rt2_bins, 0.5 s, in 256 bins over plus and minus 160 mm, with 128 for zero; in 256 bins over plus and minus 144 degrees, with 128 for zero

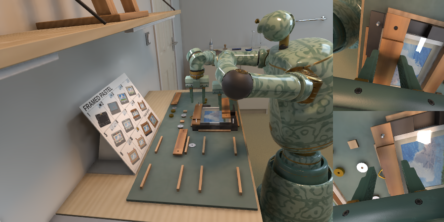R 518 35 93, 1 2 -100, -100 -1 -1, 45. L 385 135 95, -1 0 -100, 100 0 -1, 35. Base. Camera 414 1149 531, 22 -89 -40, -98 -19 -10

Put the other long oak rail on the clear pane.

0 128 128 128 128 128 128 150 106 124 123 128 128 128 194 128 128 128
